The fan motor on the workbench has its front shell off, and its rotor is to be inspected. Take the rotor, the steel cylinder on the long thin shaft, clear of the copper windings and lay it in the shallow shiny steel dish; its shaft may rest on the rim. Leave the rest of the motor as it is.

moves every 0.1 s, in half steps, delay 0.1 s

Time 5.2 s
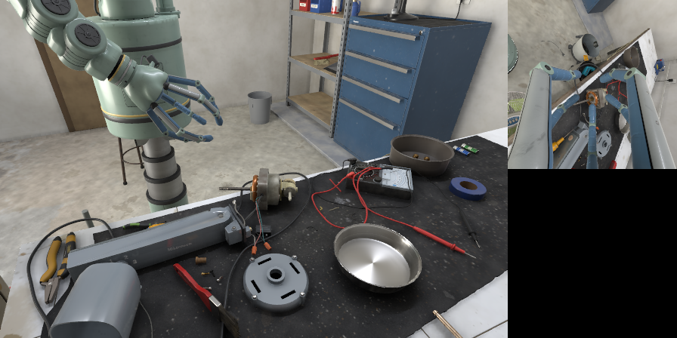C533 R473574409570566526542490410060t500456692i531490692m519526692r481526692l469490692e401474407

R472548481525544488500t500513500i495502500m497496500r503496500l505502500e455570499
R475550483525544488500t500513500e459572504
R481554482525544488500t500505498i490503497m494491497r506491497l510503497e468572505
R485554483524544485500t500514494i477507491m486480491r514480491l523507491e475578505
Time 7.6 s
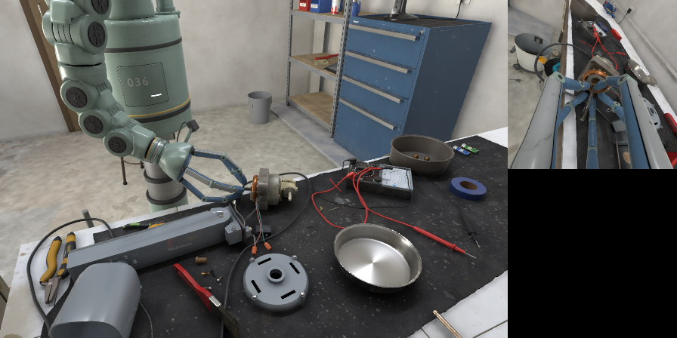C533 R492607396589544491477528407015t500485689i511496688m507510688r492511688l488496688e416520405

Rl493498503
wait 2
Rt500503500i497501500m499498500r502498500l503501500
Rt500505500i495502500m497496500r503496500l505502500
hold
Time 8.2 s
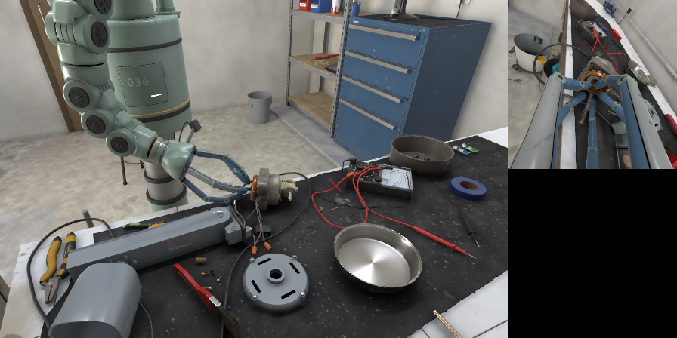C533 R493607396589544491477528407025t500482691i517494691m511515691r489515691l482494692e418520405

Rt500505500i495502500m497496500r503496500l505502500
Rt500504500i495502500m497496500r503496500l505502500
Rt500505500i495502500m497496500r503496500l505502500
Rt500505500i495502500m497496500r500499500l501500500
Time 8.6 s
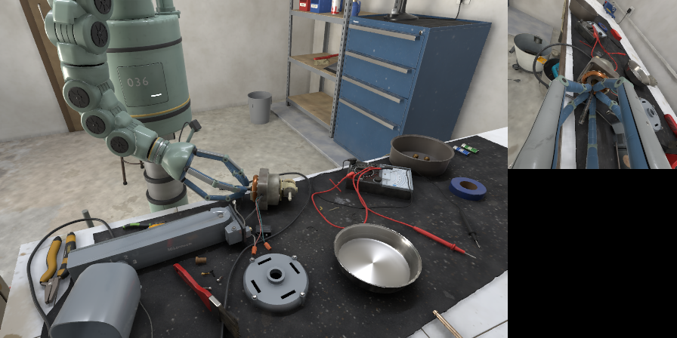C533 R493607396589544491477528407012t500489691i511496692m507510691r493510692l488496692e418520405

Rt500505500i495502500m497496500l500500499
Rt500505500i494502500m497496500
Rt500506499i494502499m496495499
Rt500508496i488504494m493490495r507490495l511504496
Rt500520490i472509484m483477485r517476486l528509487
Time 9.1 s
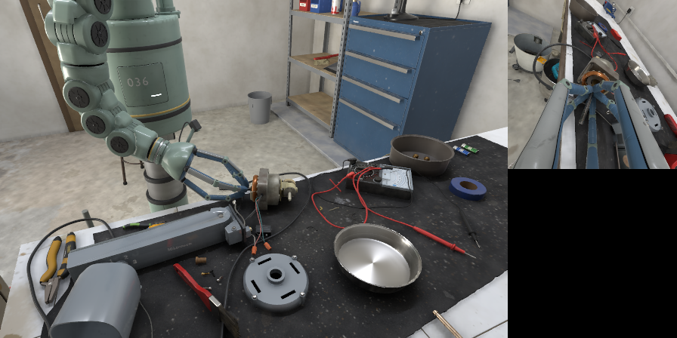C533 R493607396589544491477528407005t500493692i507498692m504506692r493509692l490497691e418520405

Rt500525486i465512478m479471479r522470481l534511481
R494500501m479471480l534511481
R486500503t500525487i465511479m479471480r521471481l534511481
R477500502t500525487m479471480r522470480
R472500503t500525486i464512478m479471479r522469479l535511480
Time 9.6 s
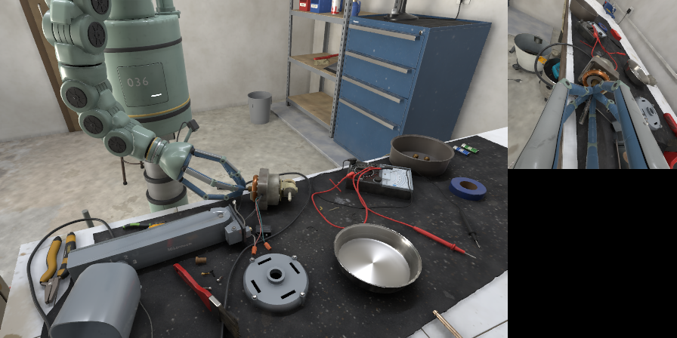C533 R491607396589544491477528407002t500495691i505498691m504505691r494509691l491497691e416520405

R469500503t500526486i463512477m478470478r523468478l536512479
R466500504i462512476m478469478l537512478
R467500502t500527486r524467477l538512478
R469498503t500527485i461513475m477469478r525466476l539513477
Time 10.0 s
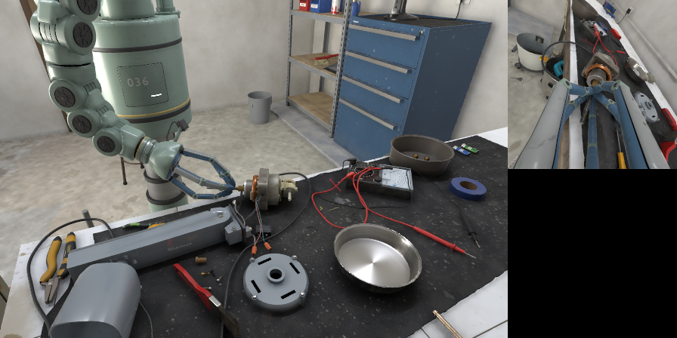C533 R484606397589544491477528407001t500495690i505498691m503504690r494509691l491497691e410520406

R472492503t500528485i460513474m477468477r525465475l539513476
R476484503t500529483i457514471m475466474r527462472l541513474
R477472502t500529483r528461471
R478462500t500530482i455515469m474464472r529460469l542514473
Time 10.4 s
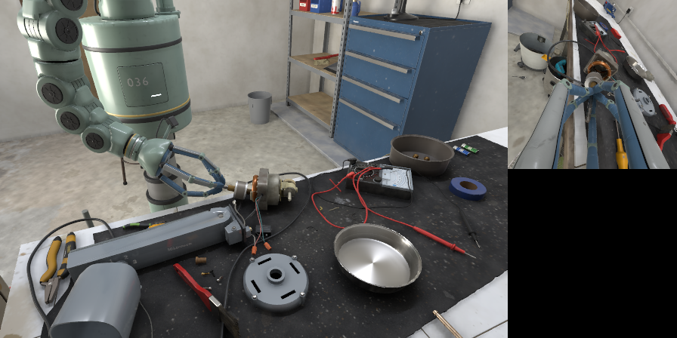C533 R478604398589544491477528407001t500497690i505498691m503504690r493509692l492497690e404518406

R481452499
R480448501l541514474
R480436501l542514473
R483430503l542514473
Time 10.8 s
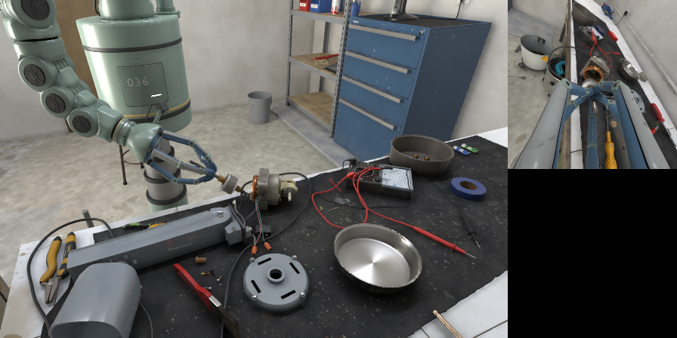C533 R474594398589545490476527407001t500497689i505498691m503504690r493509692l492497690e395509408

R487430498l542515473
R493440500l542515473
R496466499l542515473
R499488502m473465472l542515473
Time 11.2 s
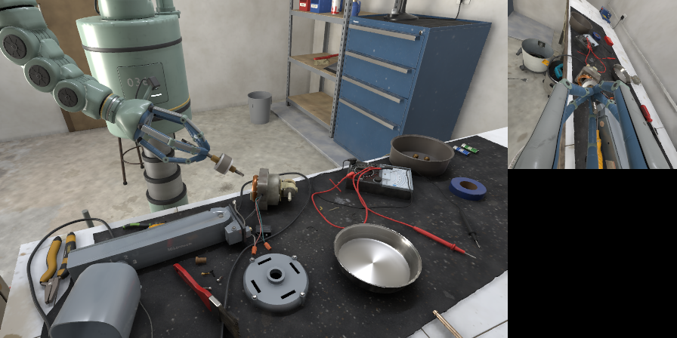C533 R472581398589545490476527407001t500497689i505498691m503504690r493509692l492497690e384497411

Rm473465472l541515473
Rm473465472l541515473
R504496498m473465472l541515473
R522486486m473465472l541515473
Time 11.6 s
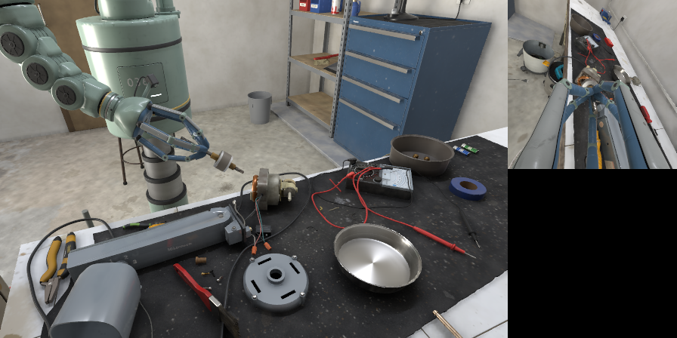C533 R472580398589544491477528407001t500497689i505498691m503504690r493509692l492497690e384496411

R542478473m473465472l541515473
R566474460502504501500m473465472l541515473
R579472450501508506500m473465473r530460468l541515474
R585476444502512508500m473466473l541515474
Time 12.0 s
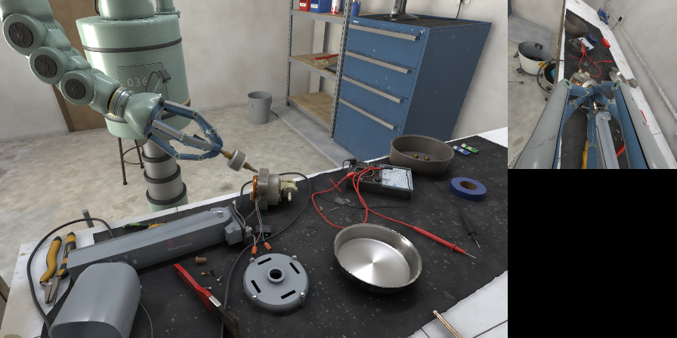C533 R482576391589545491476528407001t500497689i505498691m503504690r493509692l492497690e392493408

R588480441502514511500m473466473l541516474
R590484440502514511500m473466473l541516474
R590488440502516511500m473466473r530460468l541516474
R588494441502516511500m473466473r530460468l541516474
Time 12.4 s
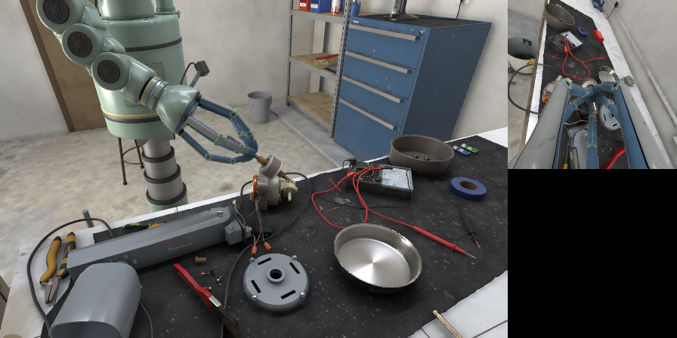C533 R501573379584553485467528410001t500497690i505498691m503504691r493509692l492497690e414485404

R588494441501516513500m473466473r530460468l541516474
R589498439499516512500m473466473r530460468l541516474
R589500439499516512500m473466473r530459468l541516474
R588502436499518512500m473466473l541516474
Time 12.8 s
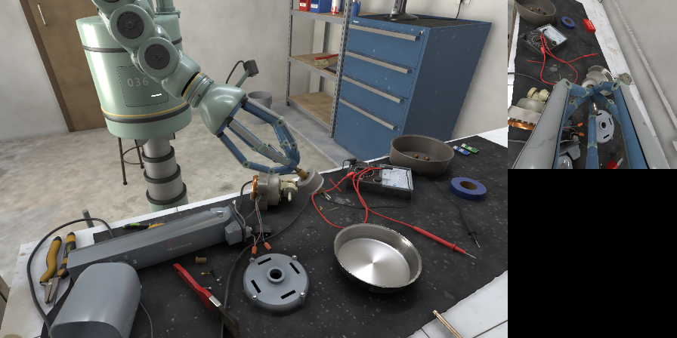C533 R520573366577560479456527414001t500497690i505498691m503504691r493509692l492497690e439481404

R589502435499518512500m473466473l540516474
R588512441499516512500m473466473l540516474
R583516440501516510500m473466473r530459467l540517474
R569514450m473466473l540517474
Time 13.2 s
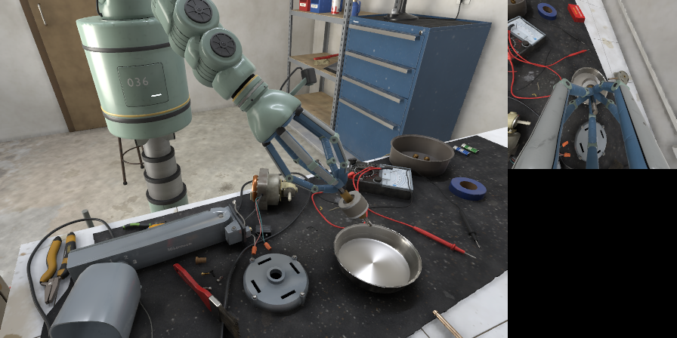C533 R539576354569567474446524419001t500497690i505498691m503504691r493509692l492497690e462483404

R550514461497508501500m473466473l540517474
R528508476m473466473l540517474
Rm473467473r531459467l540517474
Rm473467473r531459467l540517474
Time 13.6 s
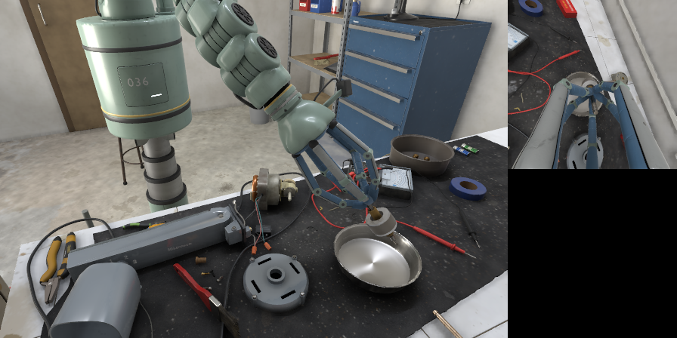C533 R548579348567569472442523422001t500497689i505498691m503504690r493509692l492497690e470492403

Rm473467473r531459467l540517474
Rm472467474r531459467l540517474
R501500498498500499500m472467474r531459467l540517474
R502506497m472467473l540517474
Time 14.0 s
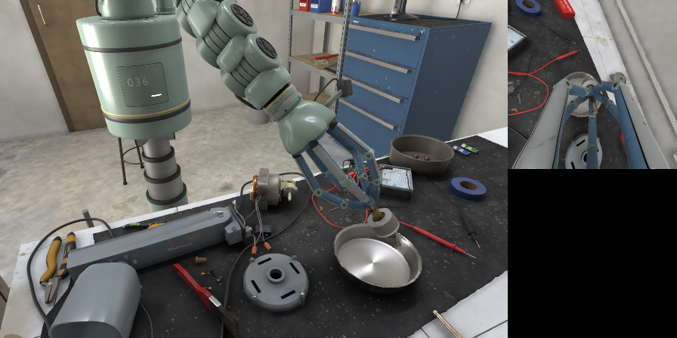C533 R548578348567568471442523422001t500497690i505498691m503504691r493509692l492497690e470492403

R509518494m472467473l540517474
R513532492m472467473r531459466l540517474
R511544495m472467473r531459466l540517474
R506540492m472467474r531459466l540518474
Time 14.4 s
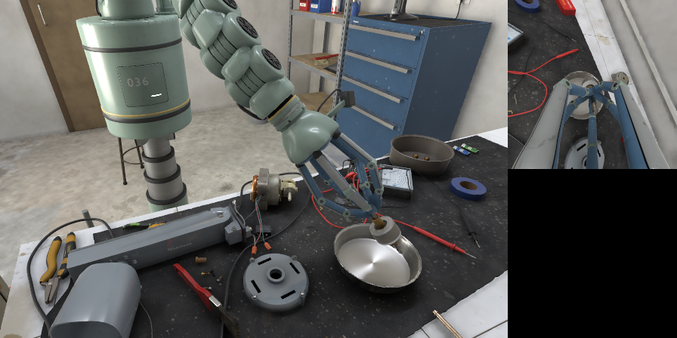C533 R549584347567569471442523421001t500497690i505498691m503504691r493509692l492497690e471497403

R501538496m472467474r531459466l540518474
R501528496m472467474r531459466l540518474
R497522498m472467473r531459466l539518474
R492520502m472467474r531459466l539518475
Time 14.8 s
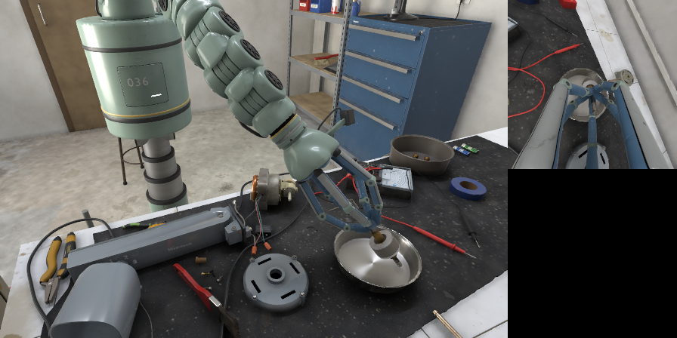C533 R550591346567568471442523421001t500497690i505498691m503504691r493509692l492497690e471506404

R489516502m472467474r531459466l539518475
R488514504m472468474r531459466l539518475
R487518506m472468474r531459466l539518475
R486520507m472468474r531459466l539518475
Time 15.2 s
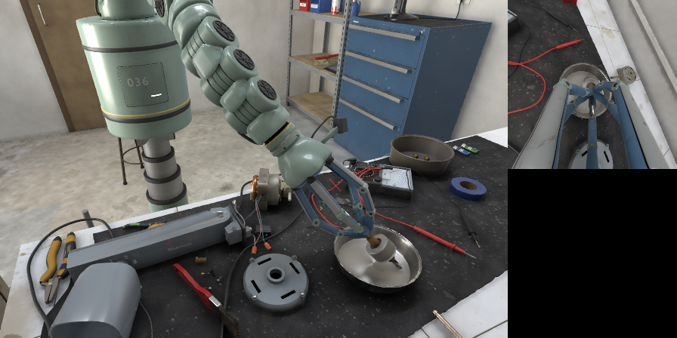C533 R548594347567568470442523422001t500497689i505498691m503504690r493509692l492498690e470509403

R484522506m472467474r532459466l538518476
R487522506m472467474r532459466l537518476
R487524506m471467474r532459465l537518476
R489520502m472467474r532459465l538518476
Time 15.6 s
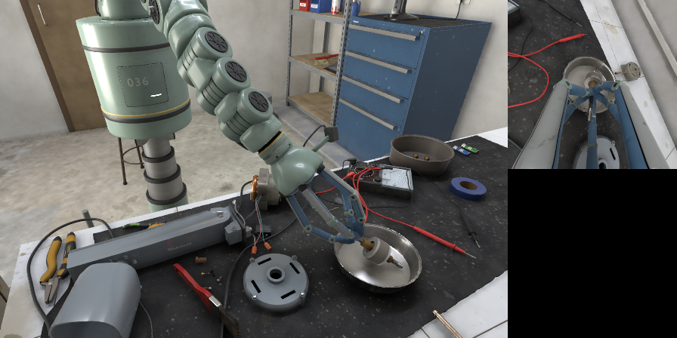C533 R545599348567568470442523422001t500497689i505498691m503504691r493509692l493498690e467511403

Rm472468474r532459465l538519475
Rm472468474r532459465l539519475
Rm472467474r532459465l538519475
Rm472468474r532459465l538519475
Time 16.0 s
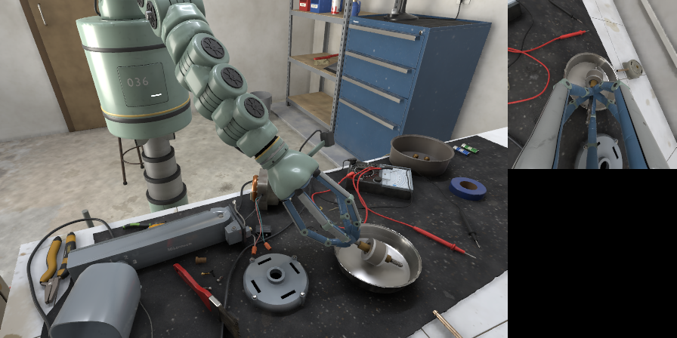C533 R544601348567568470442523422001t500497689i505498691m503504690r493509692l492498691e466513402

Rt500517492i473509486m483481488r520475484l522511489
Rt500502499i497501499m498498499r502498499l503501499
Rt500499500i501500500m500501500r500501500l499500500
Rt500498500m501501500l499500500
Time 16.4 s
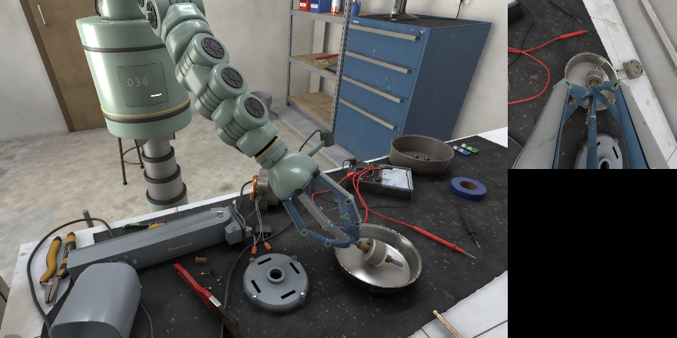C533 R544601348567568470442523422004t500496690i508498692m504506691r492511693l491497691e466513402

Rt500498499i500500499m500501499r500500499l499500499
Rt500498499i500500499m501501499r499501499l499500499
R500500500t500492500i507498499m504506500r496506499l493498499
Rt500491501i508498499m505507500r496506499l491497500
